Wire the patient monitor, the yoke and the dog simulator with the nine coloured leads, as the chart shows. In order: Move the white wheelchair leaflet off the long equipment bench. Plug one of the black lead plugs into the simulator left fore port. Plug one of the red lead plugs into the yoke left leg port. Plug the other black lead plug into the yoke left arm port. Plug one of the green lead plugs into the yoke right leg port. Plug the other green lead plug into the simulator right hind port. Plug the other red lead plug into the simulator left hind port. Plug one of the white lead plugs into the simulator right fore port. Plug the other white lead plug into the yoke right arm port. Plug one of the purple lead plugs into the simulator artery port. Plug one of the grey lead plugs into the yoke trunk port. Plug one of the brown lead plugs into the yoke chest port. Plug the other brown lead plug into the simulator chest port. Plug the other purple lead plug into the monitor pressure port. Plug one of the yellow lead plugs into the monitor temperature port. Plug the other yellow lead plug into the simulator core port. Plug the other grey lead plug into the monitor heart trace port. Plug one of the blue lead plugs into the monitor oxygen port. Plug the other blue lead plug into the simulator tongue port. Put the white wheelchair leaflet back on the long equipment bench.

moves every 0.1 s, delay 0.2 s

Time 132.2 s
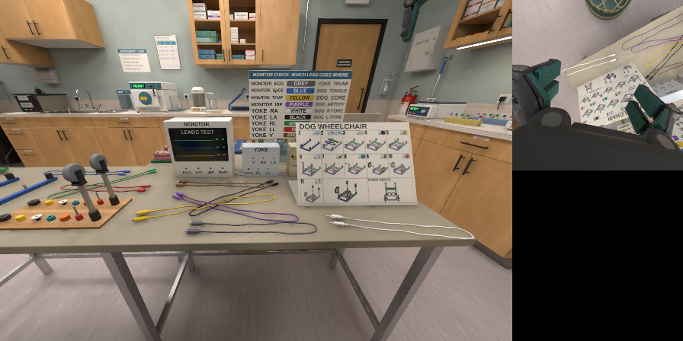C524 R584481334500600500427500568112e582466221 E543524

hold
R500499500
R500496500e500497500
R499493500e500493500
R499490500e500489500
R500487500e500486500
R500483500e500482500
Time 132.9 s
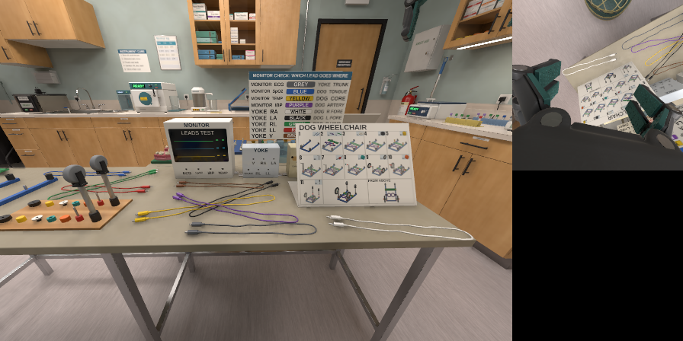C524 R584481334500600500427500568112e582465221 E543524

R499480500e500480500
R499477500e499479501
R500475500e499479502
R500475500e499479502
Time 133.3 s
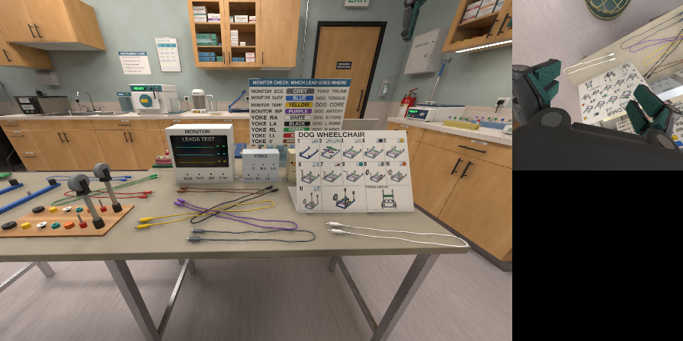C524 R584481334500600500427500568112e582465222 E543524

R500477500e499479501
R500479500e500479500
R500480500e501479499
R500480500e501479499
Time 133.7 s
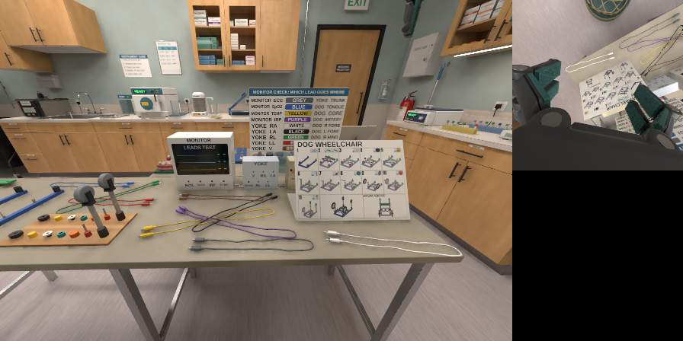C524 R584479334500600500427500568112e582465222 E543524

R499479500e500479500
R499479500e499479500
R499478500e499479500
R500479500e500479500
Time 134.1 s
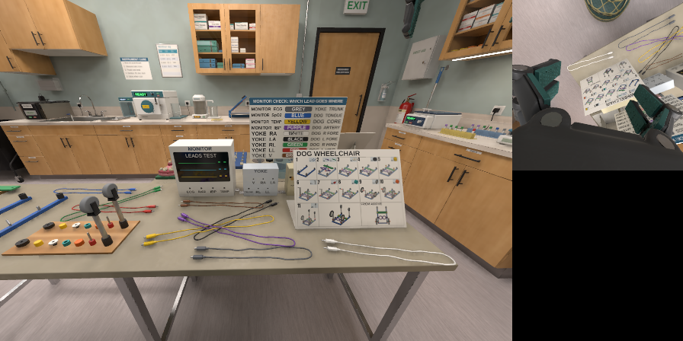C524 R584479334500600500427500568112e582465222 E543524

R500479500e500479500
R500480500e501479500
R500480500e501479499
R500479500e500479500
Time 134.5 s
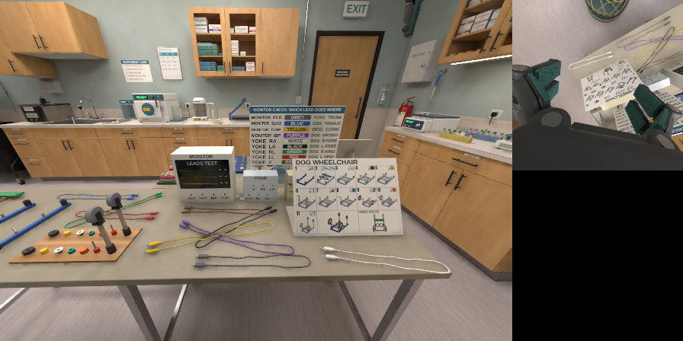C524 R584479334500600500427500568112e582465222 E543524

R500479500e500479500
R499478500e500479500
R499479500e500479500
R500480500e500479500
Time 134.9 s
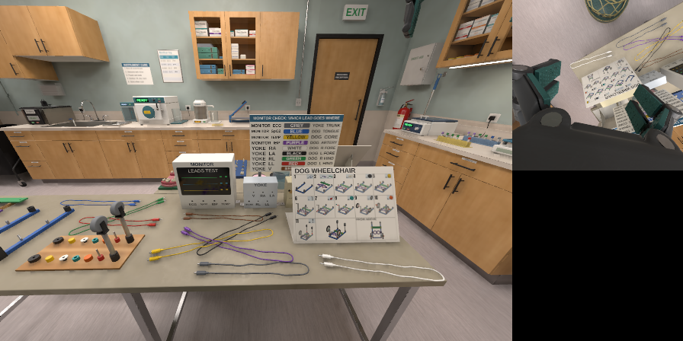C524 R584479334500600500427500568112e582466222 E543524

R500479500e500479500
R500479500e500479500
R499479500e500479500
R499480500e500479500
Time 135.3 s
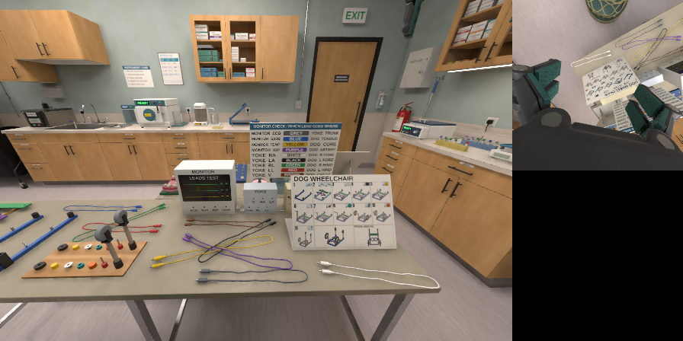C524 R584479334500600500427500568112e582465222 E543524

R500479500e500479500
R500479500e500479500
R500479500e500479500
R499479500e500479500
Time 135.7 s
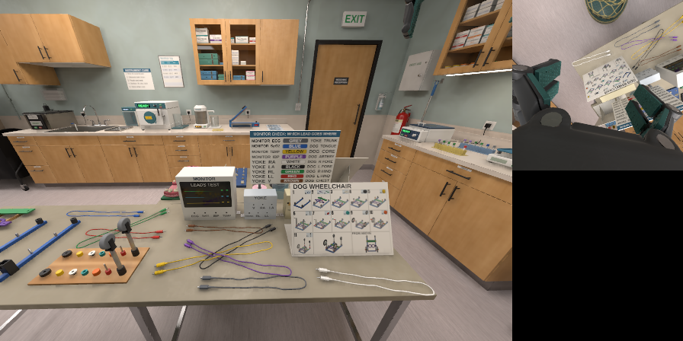C524 R584479334500600500427500568112e582465222 E543524

R499478500e500479500
R500480500e500479500
R500480500e500480500
R500480500e500480500
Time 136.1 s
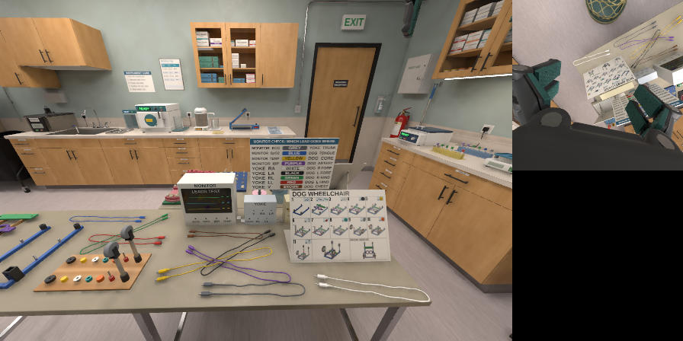C524 R584480334500600500427500568112e582466222 E543524

R500480500e500480500
R499480500e500480500
R499479500e500480500
R500480500e500480500
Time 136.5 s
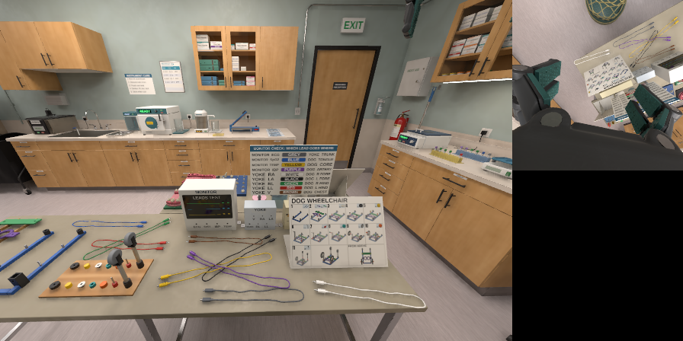C524 R584480334500600500427500568112e582465222 E543524

R500483500e501480499
R500487500e502480497
R500490500e501485498
R499493500e500492500
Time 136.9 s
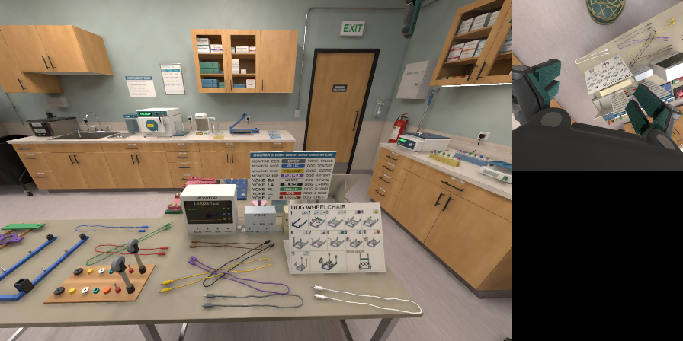C524 R584481334500600500427500568112e582466221 E543524

R499496501e500497501
hold
R500499500
hold
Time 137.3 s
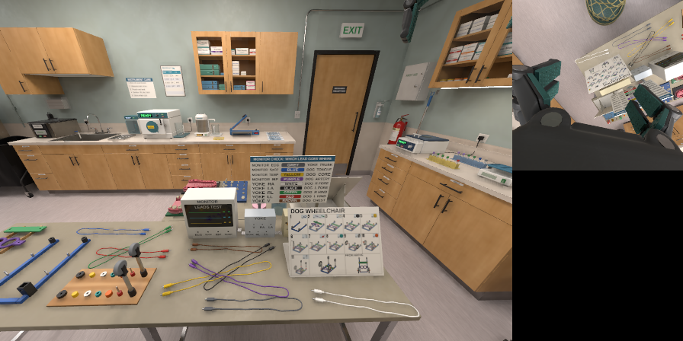C524 R584481334500600500427500568112e582466221 E543524

hold
hold
B500500502
B500500505
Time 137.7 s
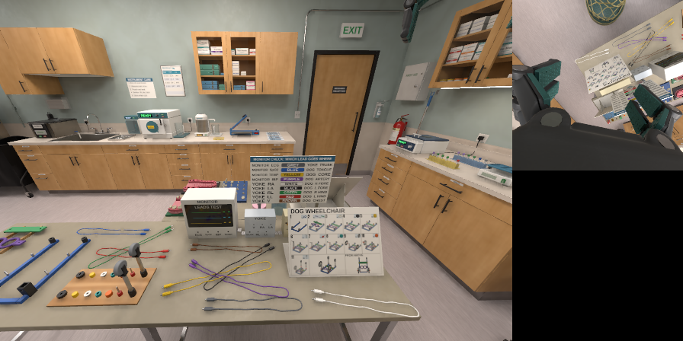C524 R584481334500600500427500568112e582466221 E543524

B500500510
B500500515
B500500521
R499500501 B500500525
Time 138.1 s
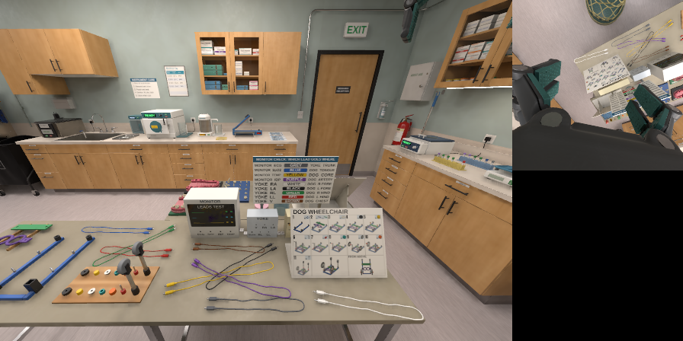C524 R584481334500600500427500568112e582466221 E543524

B500500530
B500500534
R499499501 B500500539
B500500543
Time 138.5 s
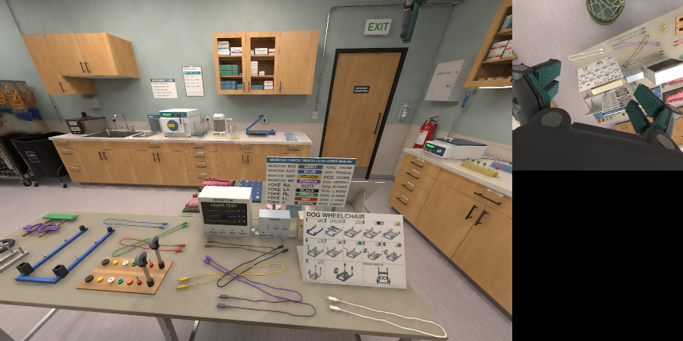C524 R584481334500600500427500568112e582466221 E543524

B500500547
R499500500 B500500551
R499500500 B500500555
B500500559
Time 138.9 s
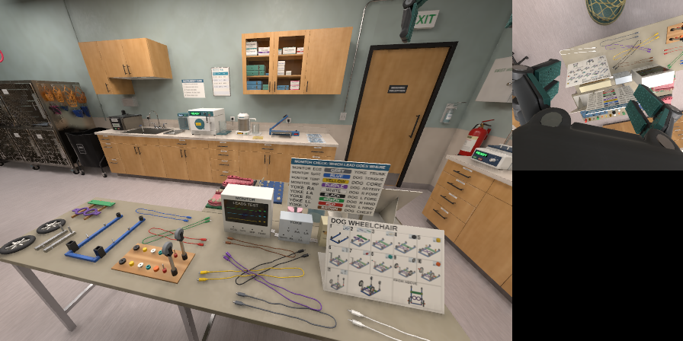C524 R584481334500600500427500568112e582466221 E543524

B500500563
B500500566
B500500569
R499500500 B500500572
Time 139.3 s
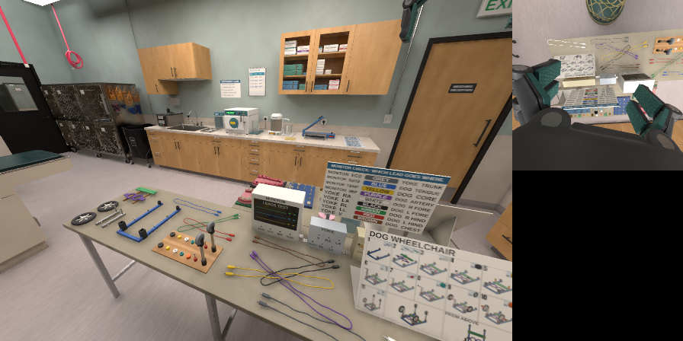C524 R584481334500600500427500568112e582466221 E543524

B500500574
B500500576
R499499500 B500500579
B500500581
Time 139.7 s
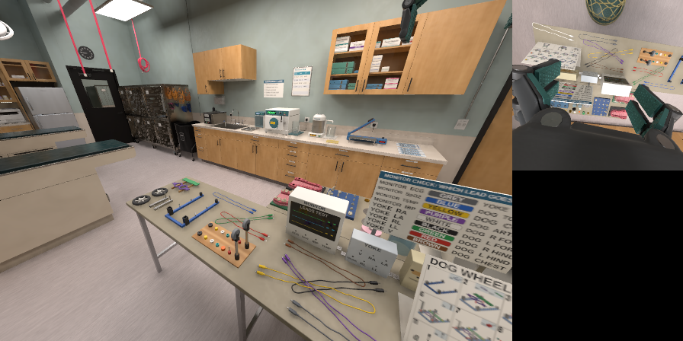C524 R584481334500600500427500568112e582466222 E543524

B500500583
B500500584
R499500500 B500500585
B500500585
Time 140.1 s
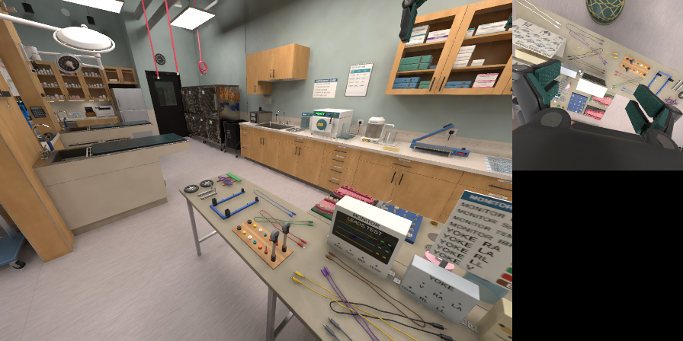C524 R584481334500600500427500568112e582466222 E543524

B500500586
B500500586
B500500586
B500500586
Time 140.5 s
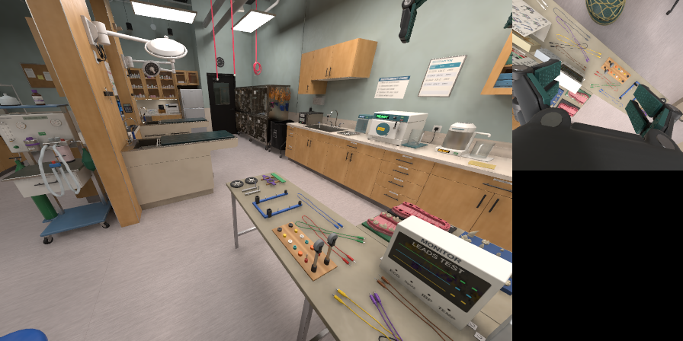C524 R584481334500600500427500568112e582466222 E543524

B500500586
B500500584
B500500583
B500500582
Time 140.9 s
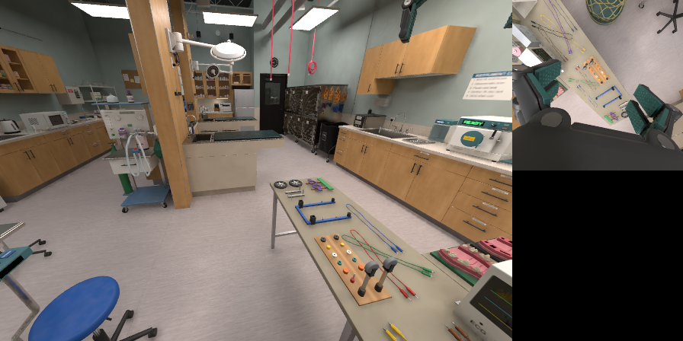C524 R584481334500600500427500568112e582466222 E543524

B500500580
B500500578
B500500576
B500500574
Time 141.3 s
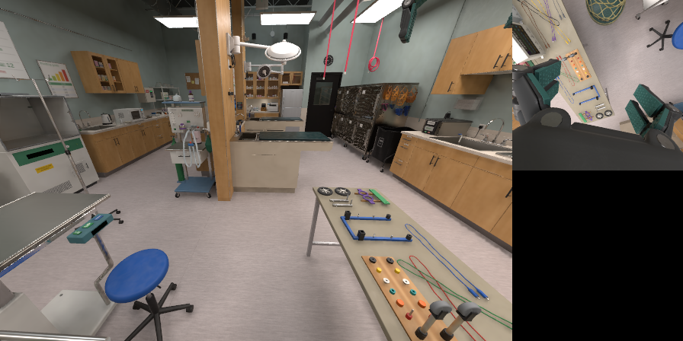C524 R584481334500600500427500568112e582466222 E543524

B500500570
B500500567
B500500564
B500500561
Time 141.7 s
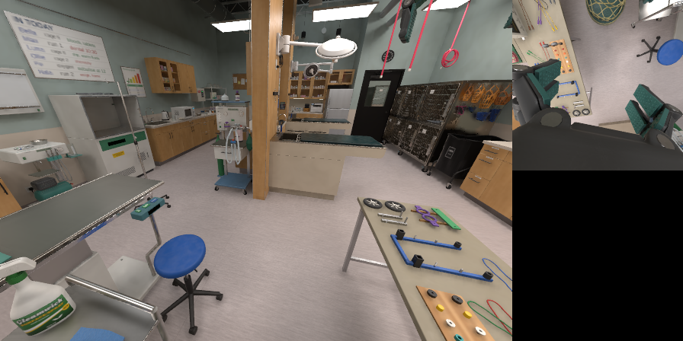C524 R584481334500600500427500568112e582466222 E543524

B500500558
B500500554
B500500550
B500500545
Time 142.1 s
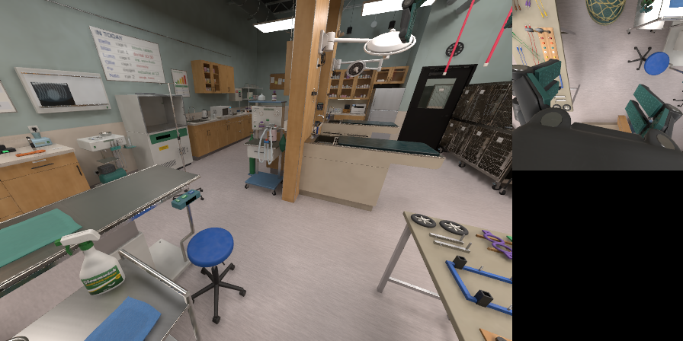C524 R584481334500600500427500568112e582466220 E543524

R501500499 B500500541
B500500537
B500500532
B500500528
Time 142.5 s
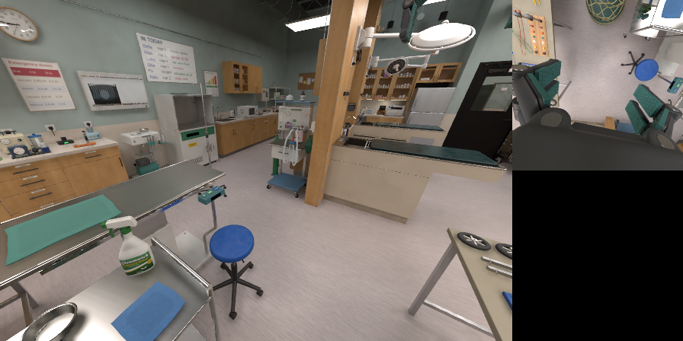C524 R584481334500600500427500568112e582466221 E543524

B500500523
B500500518
R501499499 B500500513
B500500509
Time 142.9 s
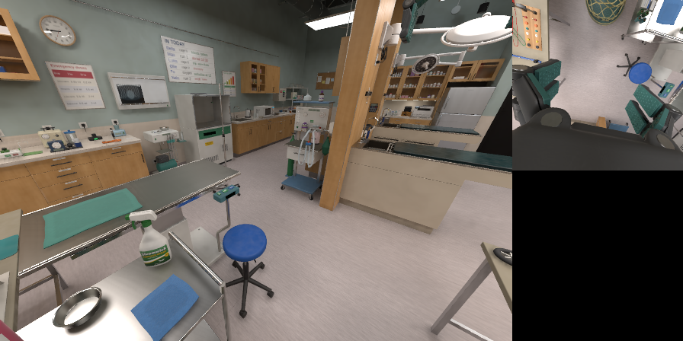C524 R584481334500600500427500568112e582466221 E543524

hold
hold
hold
B502500500
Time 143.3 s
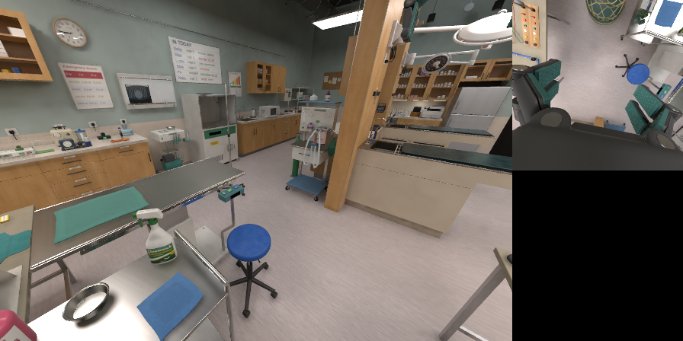C524 R584481334500600500427500568112e582466221 E543524

B508500500
B518500499
B529500498
B538500498
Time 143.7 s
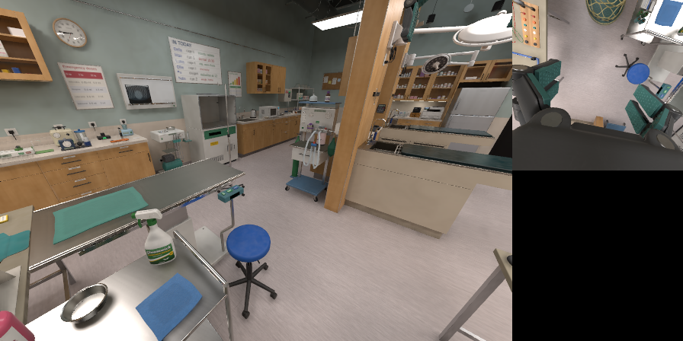C524 R584481334500600500427500568112e583466222 E543524

B546500497
B554500497
B560500497
B563500497
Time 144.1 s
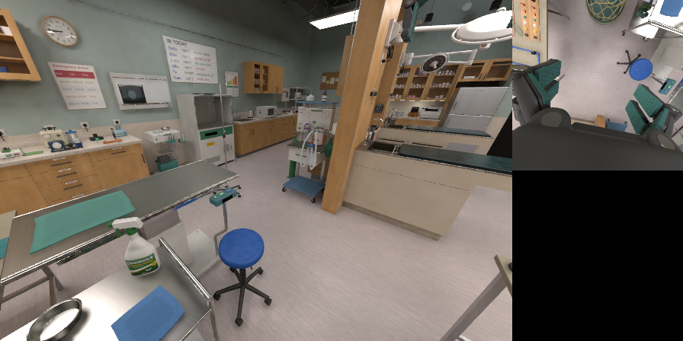C524 R584481334500600500427500568112e583466222 E543524

B565500496
B566500496
B565500496
B562500497
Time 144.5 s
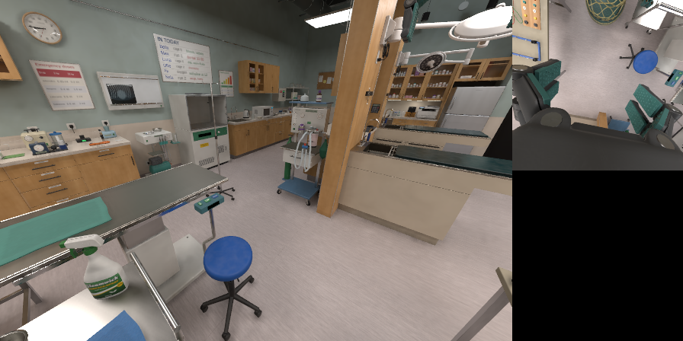C524 R584481334500600500427500568112e582466221 E543524

B557500497
B551500497
B544500497
B535500498
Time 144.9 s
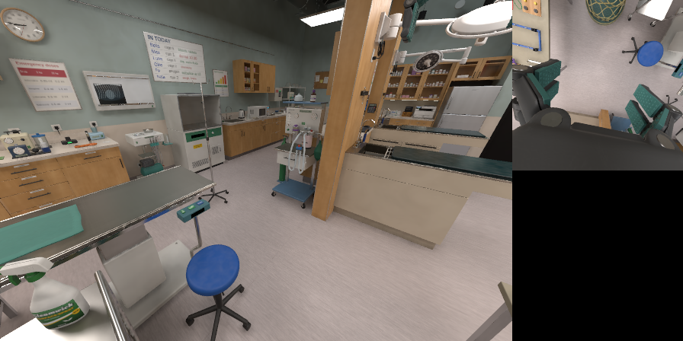C525 R584481334499600500427500568112e580466219 E543524

B526500499
B516500499
hold
B500500496
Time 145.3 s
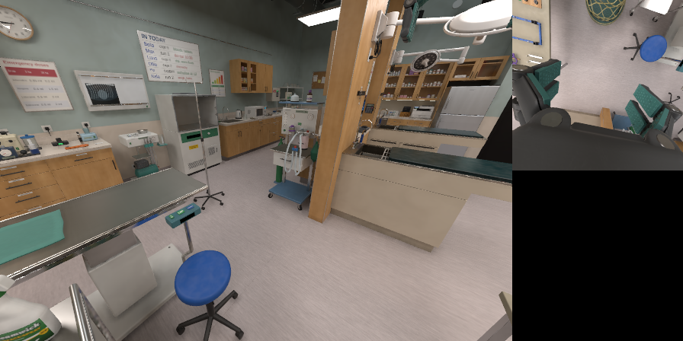C525 R584481334499600500427500568112e582466221 E543524

B499500490
B499500482
B500500475
R502500499 B500500468
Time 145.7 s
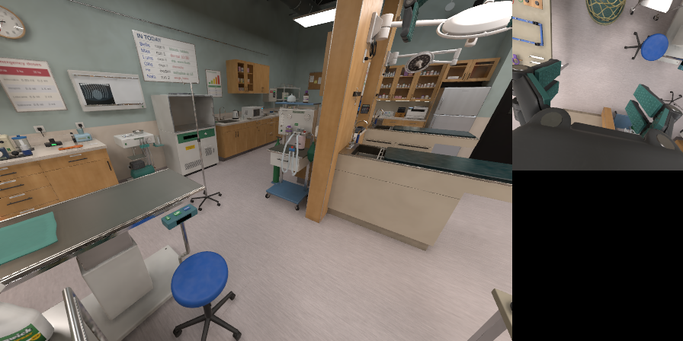C524 R584481334500600500427500568112e582466221 E543524

B500500461
B499500454
B500500448
B500500443
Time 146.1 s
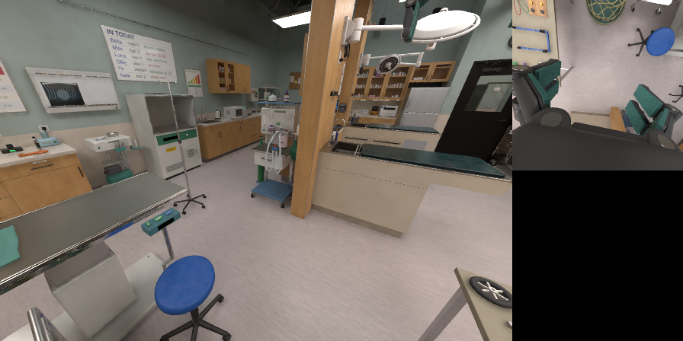C524 R585481334500600500427500568112e582466221 E543524

B500500439
R500500499 B500500434
B500500429
B500500425
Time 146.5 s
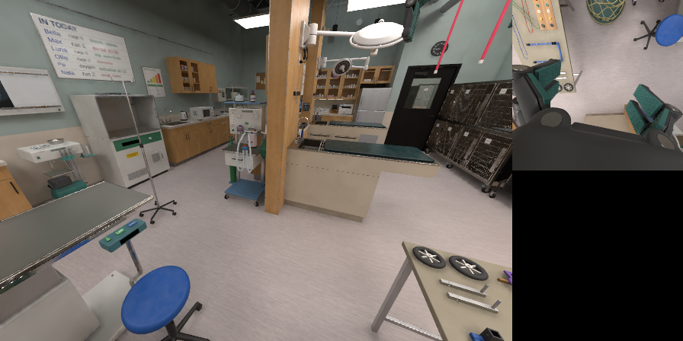C524 R585481334500600500427500568112e582466221 E543524

B500500423
B500500420
B500500418
B500500417
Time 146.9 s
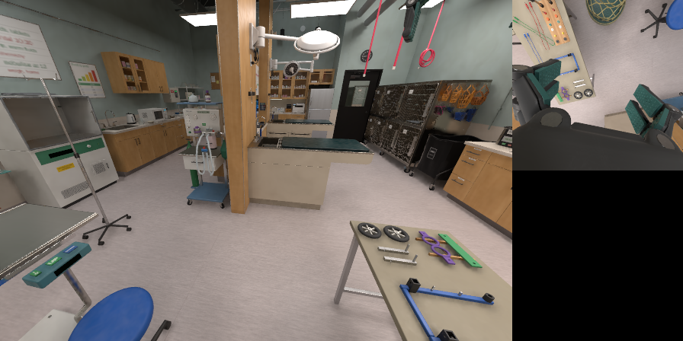C524 R585481334499600500427500568112e582466224 E543524

B500500417
B500500417
B500500417
B500500418
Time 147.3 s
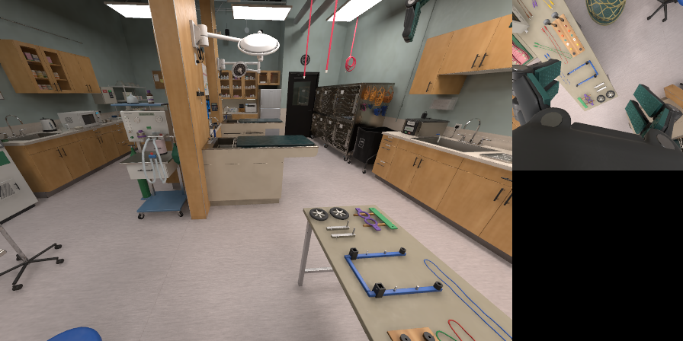C524 R585481334499600500427500568112e582466221 E543524

B500500420
B500500422
B501500425
B501500429
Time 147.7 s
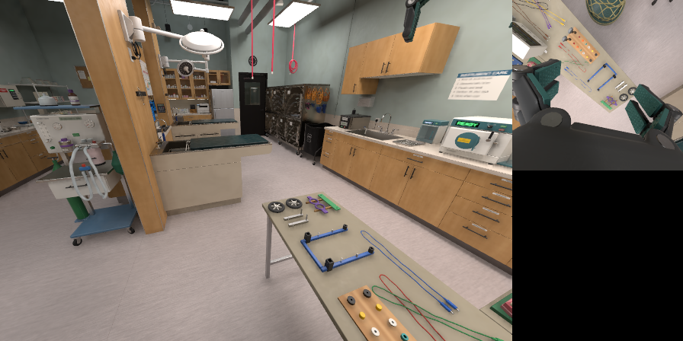C524 R585481334499600500427500568112e582466221 E543524

B500500433
B500500438
B500500443
B500500448
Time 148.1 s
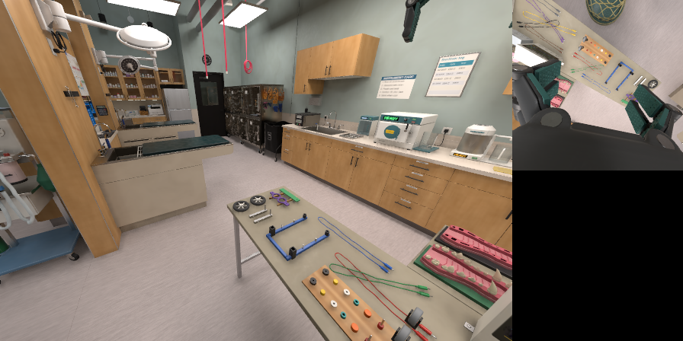C524 R585481334499600500427500568112e582466221 E543524

B500500454
R499500501 B500500461
B500500467
B500500474
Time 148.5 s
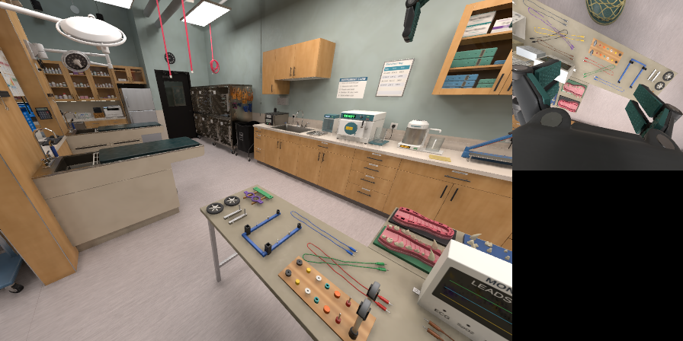C524 R585481334499600500427500568112e582466221 E543524

R499500501 B500500481
B500500488
R498500501 B500500494
hold
